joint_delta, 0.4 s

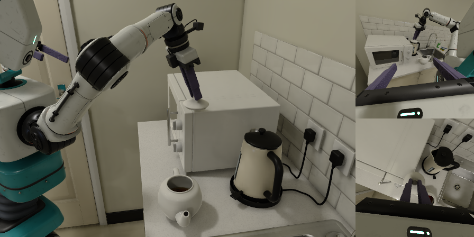R joints 0 134 16 94 -59 84 44, 436 -449 343, 30 -18 -94, -50 -86 1, 18. L joints 70 44 -2 136 -66 82 40, 274 76 423, 25 -91 -32, -89 -35 30, 128. Torso joints 393. Camera -275 -890 671, 72 53 -45, 58 -81 -1

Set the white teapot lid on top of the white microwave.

R262540693325464509482482 L498499501500501500498500
